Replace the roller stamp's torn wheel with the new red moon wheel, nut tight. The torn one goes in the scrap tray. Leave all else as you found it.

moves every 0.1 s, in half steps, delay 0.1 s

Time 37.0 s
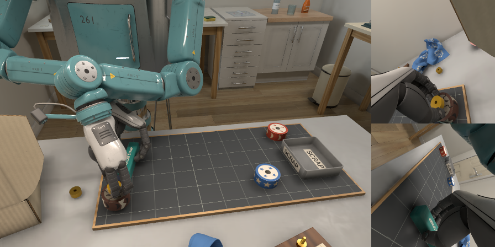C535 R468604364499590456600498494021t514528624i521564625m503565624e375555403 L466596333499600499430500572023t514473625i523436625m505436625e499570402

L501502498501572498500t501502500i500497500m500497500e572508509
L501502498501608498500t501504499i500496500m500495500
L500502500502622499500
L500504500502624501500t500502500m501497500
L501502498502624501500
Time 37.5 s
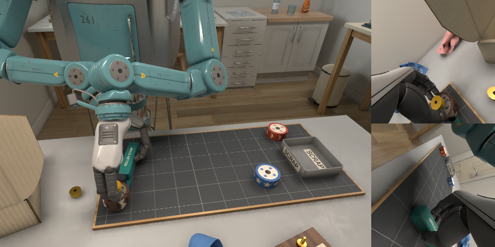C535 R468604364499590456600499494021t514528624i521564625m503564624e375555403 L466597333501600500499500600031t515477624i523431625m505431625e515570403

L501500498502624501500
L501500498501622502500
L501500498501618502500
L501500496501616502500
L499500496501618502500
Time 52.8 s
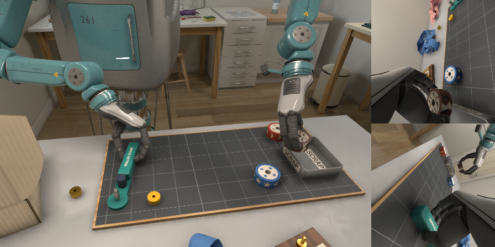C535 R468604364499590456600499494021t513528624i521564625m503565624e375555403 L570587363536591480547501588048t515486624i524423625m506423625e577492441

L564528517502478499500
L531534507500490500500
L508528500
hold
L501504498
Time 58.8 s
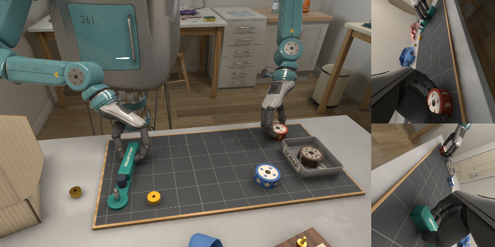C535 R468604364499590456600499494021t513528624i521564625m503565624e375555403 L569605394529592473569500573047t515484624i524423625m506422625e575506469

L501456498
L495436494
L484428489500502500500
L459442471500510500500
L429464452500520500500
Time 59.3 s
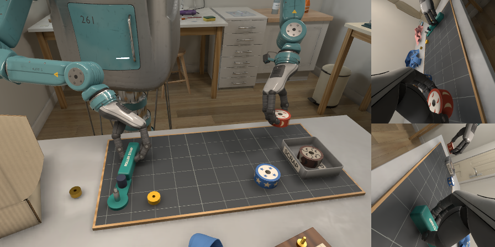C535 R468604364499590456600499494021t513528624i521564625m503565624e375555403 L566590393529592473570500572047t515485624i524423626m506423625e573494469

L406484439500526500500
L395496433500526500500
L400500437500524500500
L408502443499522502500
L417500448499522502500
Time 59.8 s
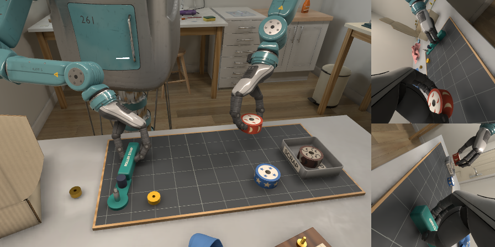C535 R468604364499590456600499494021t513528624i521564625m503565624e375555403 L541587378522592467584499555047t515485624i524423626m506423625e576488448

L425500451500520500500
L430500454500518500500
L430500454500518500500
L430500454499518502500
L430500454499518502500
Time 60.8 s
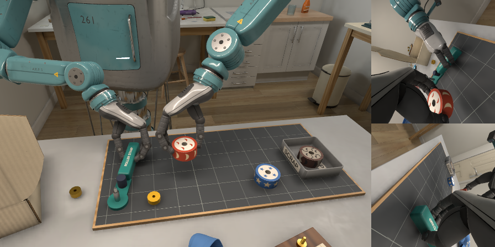C535 R468604364499590456600499494021t513528624i521564625m503565624e375555403 L498587352509592462598500521047t515485624i524423626m506423625e563491403

L388498429499528502500
L393500433499528502500
L407504441500524500500
L428510454498520499500
L457520470
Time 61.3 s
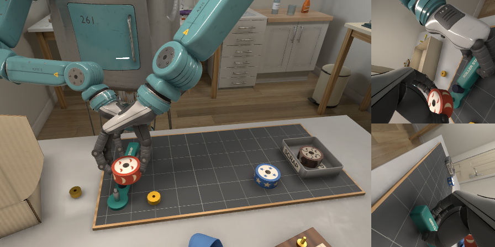C535 R468604364499590456600499494021t513528624i521564625m503565624e375555403 L470587336500592461600500498047t515485624i524423626m506423625e537490381

L484528485t499484498i500508499
L498520493
hold
Lt501483497
hold
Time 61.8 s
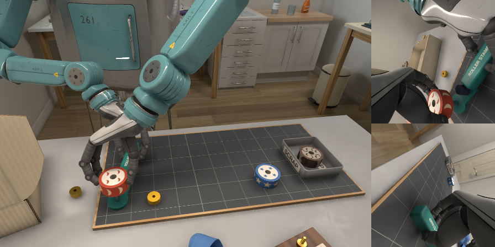C535 R468604364499590456600499494021t513528624i521564625m503565624e375555403 L466591334498592461600500495047t514485624i524424626m507423625e532495377

L502498499
L506484500
L514466502
L536458513498496499500
L559462526498490499500
L584470540496484499500
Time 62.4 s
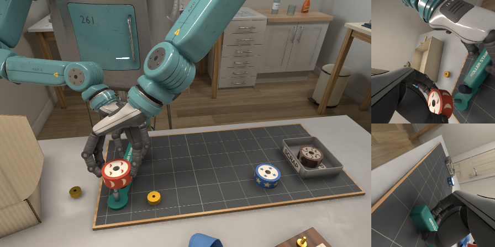C535 R468604364499590456600498494021t513528624i521564625m503565624e375555403 L470585335499592460600500496047t514485624i524424626m507423626e535489380

L600476551494482498500
L607480555494482500500
L607480555494482498500t502483498m499509498
L605480554496480499500
L603480554496480499500
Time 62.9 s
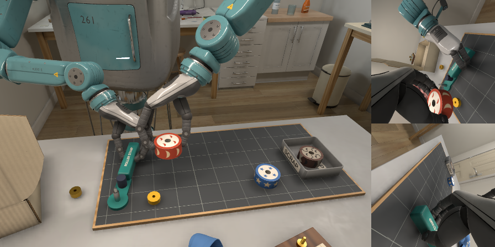C535 R468604364499590456600499494021t513528624i521564625m503564624e375555403 L495578348506589455599500512047t514485624i524424626m507423626e558484400

L598482550496482499500
L591484546497484497500
L571494536488482498500e531510591
L533514516472478502500e543570580
L492528498461478505500e540610549
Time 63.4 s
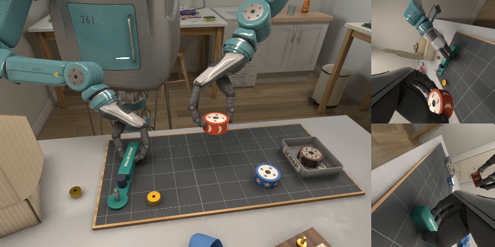C535 R468604364499590456600498494021t513528624i521564625m503565624e375555403 L519573361513586451596501528047t515485624i524424626m506423626e572482428

L449532474469490505500e521620498
L421530458485504502500e506632473
L425526457501510498500e495628474
L440514463507514498500
L447510468511516497500
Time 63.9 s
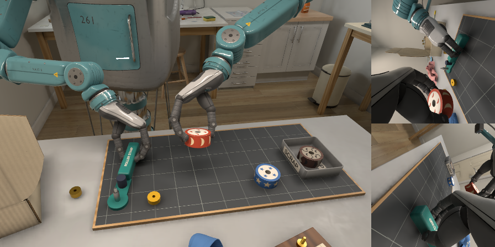C535 R468604364499590456600498494021t513528624i521564625m503565624e375555403 L506580354513575436594511532047t515485624i524424626m506423626e577515429

L445510467513516498500
L429512458518522497500
L409516448522528496500
L396516442526530495500
L396516442526530495500
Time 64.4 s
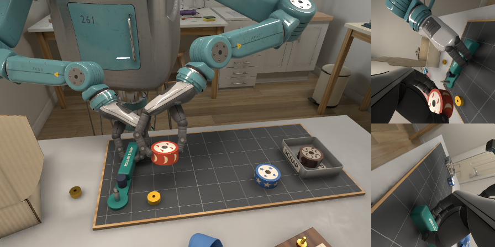C535 R468604364499590456600499494021t513528624i521564625m503565624e375555403 L488583344505584445599505516047t515485624i524424626m506423626e567535415

L410518450522526496500
L430522462518522497500
L459526477
L483530489502504501500
L497522495
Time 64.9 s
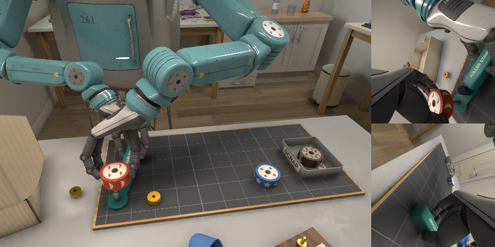C535 R468604364499590456600498494021t513528624i521564625m503565624e375555403 L467589334498592461600500495047t515485624i524424626m506423626e546544394

hold
L501504498
hold
hold
hold
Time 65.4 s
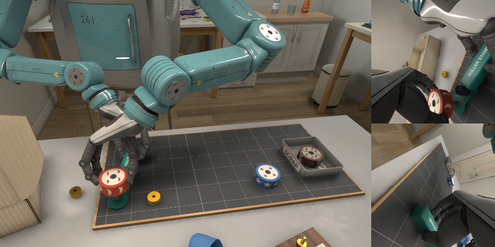C535 R468604364499590456600499494021t513528624i521564625m503565624e375555403 L466591334498592460600500495047t515485624i524424626m506423626e545545395

L501502496
L501506496
L499512498
L499514498
L499514496
L501514496
L501514498
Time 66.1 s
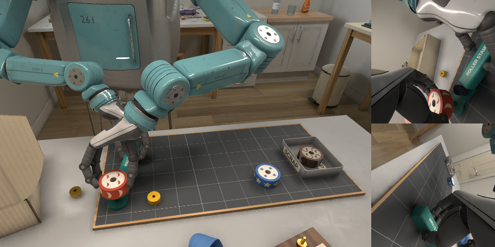C535 R468604364499590456600499494021t513528624i521564625m503565624e375555403 L466594334498592460600500495047t515485624i524424626m506423626e544546395

L501512498
L501512498
L501514498
L501514498
L501514498
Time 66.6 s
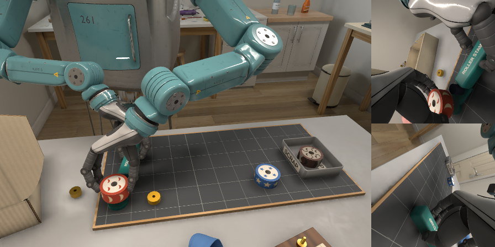C535 R468604364499590456600499494021t513528624i521564625m503565624e375555403 L466597334498592460600500495047t515485624i524424626m506423626e544547395

L501512498
L501512498
L501514498
L501514498
L501514498
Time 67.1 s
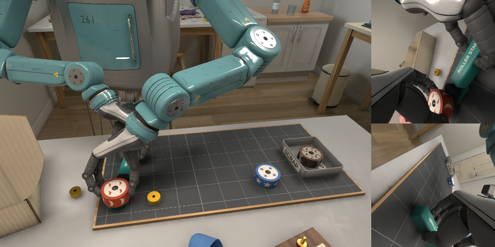C535 R468604364499590456600499494021t513528624i521564625m503565624e375555403 L466600334498592460600500495047t515485624i524424626m506423626e543549396

L501514498
L501510498
hold
L501502498
hold
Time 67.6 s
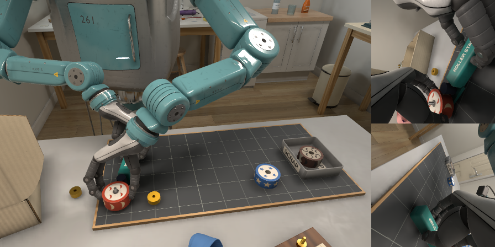C535 R468604364499590456600499494021t513528624i521564625m503565624e375555403 L466602334498592460600500495047t515485624i524424626m506423626e543549396

hold
Lt501491499i499504499m500504499
Lt501500500i500501500m500501500
Lt500501500i500499500m500499500
Lt500502500i500498500m500498500
Lt500501500i500498500m500497500
Lt500502500i500497500m500497500
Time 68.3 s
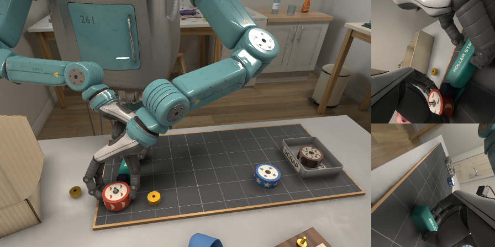C535 R468604364499590456600499494021t513528624i521564625m503565624e375555403 L466602334498592460600500495051t515487625i524422626m506421626e543549396

Lt500507500i500491500m500492500
Lt500506500
Lm500495500
Lt500501500i500498500
L501492498
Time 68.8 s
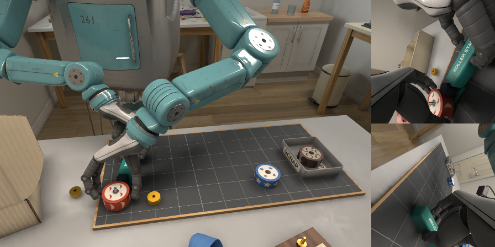C535 R468604364499590456600499494021t513528624i521564625m503565624e375555403 L466602334498592460600500495065t515493625i524413626m506413626e543549396

L501474496
L503456497t500495500i500504500m500506500
L509446498502500501500t500489500i500510500m500511500
L518452497508488502500t500489500i500510500m500512500
L526472495519464506500t500491500i500509500m500506500
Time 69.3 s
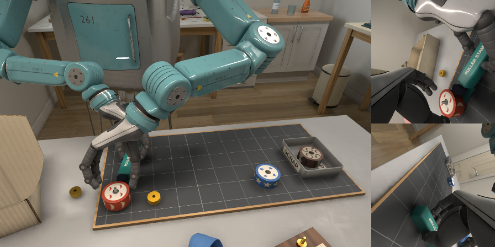C535 R468604364499590456600498494021t513528624i521564625m503565624e375555403 L467592334498592461600500496053t515487625i524419626m506420626e545546395

L537492494526446510500t500497500m500503500
L549504496530438511500t500501500i500502500m500502500
L556510494532436512500t500496499i499504499m500504499
L554510493532436512500t500499500i500501500m500501500
L545514495528444510500
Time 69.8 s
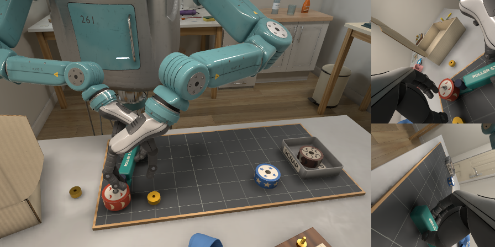C535 R468604364499590456600499494021t513528624i521564625m503565624e375555403 L479591334503599486589503546039t515481624i524426625m506427625e550545399

L535520496521458508500i500499500
L523528499513474504500m500499500
L513530498506488502500
L505526497
hold
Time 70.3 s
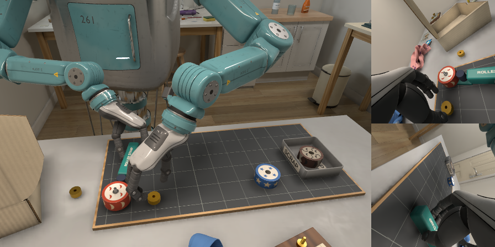C535 R468604364499590456600498494021t513528624i521564625m503565624e375555403 L485597334500600501573499569040t515481625i524426625m506426626e552546402

hold
L501502498
hold
L501508498
L500518500
L500526500
L502530501
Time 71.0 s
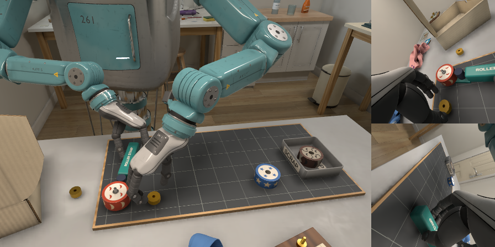C535 R468604364499590456600499494021t513528624i521564625m503565624e375555403 L485599334500600500573500569040t515481625i524426625m506426626e552547402

L501530498t500493500i500505500m500506500
L501526498t500488500i500511500m500512500
L501518498t500488500i500512500m500512500
L501510498t500496499i500502500m500502499
Lt501492498i499503499m500503498
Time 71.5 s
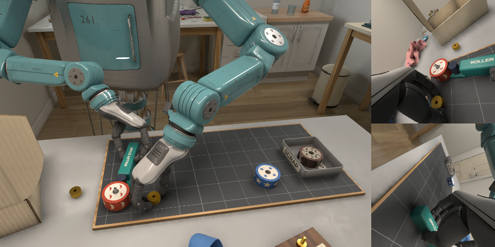C535 R468604364499590456600499494021t513528624i521564625m503565624e375555403 L485606334500600500573500568022t515472625i524434626m506435626e550549403

Lt501486495i499505498m500505497
Lt501485496i499507498m500507498
Li499508498m500507498
hold
L501492498
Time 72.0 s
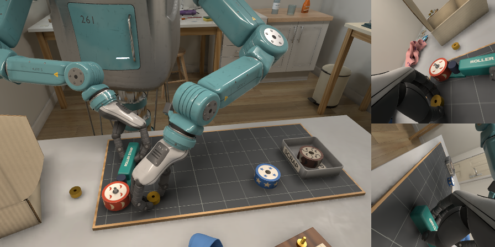C535 R468604364499590456600499494021t513528624i521564625m503565624e375555403 L485606334500600500573500568020t515470624i524435625m506435625e550549403

L501472498
L499452496
L495440496
L490446497500486500500
L486468498500462500500
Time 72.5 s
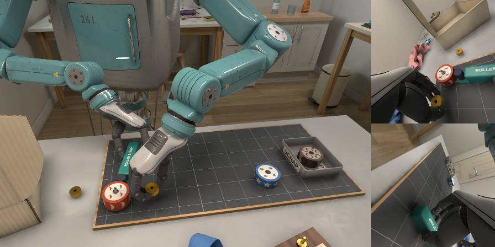C535 R468604364499590456600499494021t513528624i521564625m503565624e375555403 L485597334500600500573500569020t515470624i524435625m506436625e552546402

L480488496500440500500
L475496494500428500500
L468498495500422500500
L468498495500420500500
L468500495500420500500e423536473
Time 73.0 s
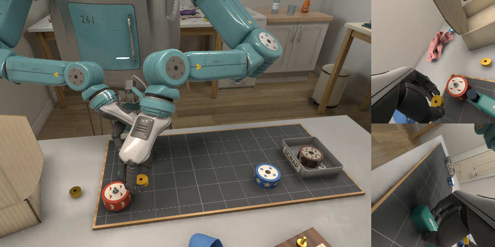C535 R468604364499590456600499494021t513528624i521564625m503565624e375555403 L480592334500600500535500594020t515470624i524435625m506436625e544552400

L468502497500422500500
L466500496500422500500
L466500496500422500500
L470502495501428498500
L476502497501438498500
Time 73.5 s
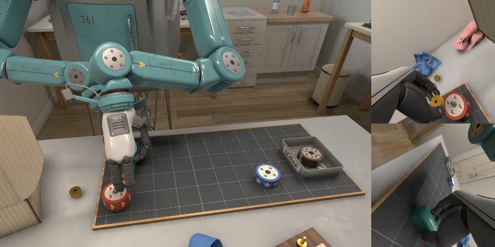C535 R468604364499590456600499494021t513528624i521564625m503565624e375555403 L470591333499600500458500591020t515470624i524435625m506436625e521561394

L482506499501454498500
L488512497500474500500
L495514496500488500500
hold
hold
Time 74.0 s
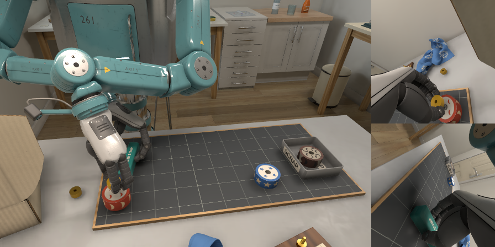C535 R468604364499590456600499494021t513528624i521564625m503565624e375555403 L466593333500600500428500569020t515470624i524435625m506436625e506562392

hold
L501506498
L501510498
L501512498502502501500
L501512498
